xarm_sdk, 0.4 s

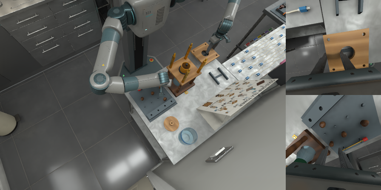R 456 -159 879, -24 24 -94, -70 -71 0, 42. L 418 397 844, 0 0 -100, -1 -100 0, 54. Base. Camera 805 -566 1901, -31 23 -92, 56 83 2
right.set_servo_cartesian([456.2, -159.1, 878.6, -179.9, 19.9, -44.8])
right.set_gripper_position(278)
left.set_servo_cartesian([418.3, 396.6, 843.8, -179.8, -0.3, -0.5])
left.set_gripper_position(359)
base.move(0.0, 0.0, 0.0)

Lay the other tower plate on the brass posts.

right.set_servo_cartesian([455.9, -159.4, 878.8, -179.9, 19.9, -44.7])
left.set_servo_cartesian([425.4, 364.0, 941.7, -180.0, -0.2, -0.5])
left.set_gripper_position(293)
